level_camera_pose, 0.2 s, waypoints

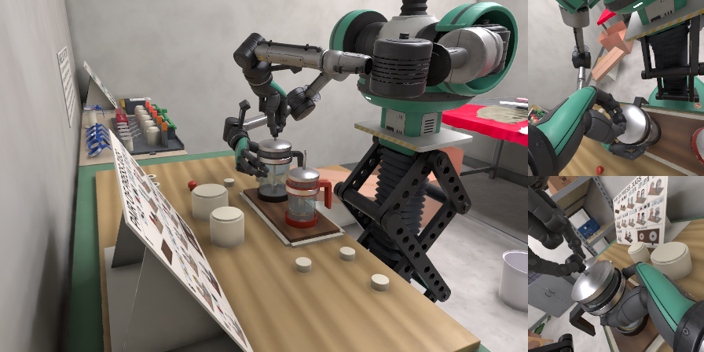R 24 346 974, 84 34 -43, -46 1 -89, 78, tips 15 0 125, 23 96 127, 6 91 126, -10 43 56, -22 41 51. L 31 241 970, 0 100 0, -45 0 -90, 16, tips 18 -31 124, 23 -64 125, 5 -61 124, -10 -43 56, -22 -41 51. Base. Camera 466, 0 36 93, 100 -1 0
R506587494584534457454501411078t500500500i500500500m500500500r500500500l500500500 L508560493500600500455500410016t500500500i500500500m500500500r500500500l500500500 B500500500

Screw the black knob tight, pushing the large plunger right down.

R506586493584534457455500411065t499508500i501499500m500497500r500499500l501499501 L508561493500600500455500411003t499496499i500502499m500501500l501501501
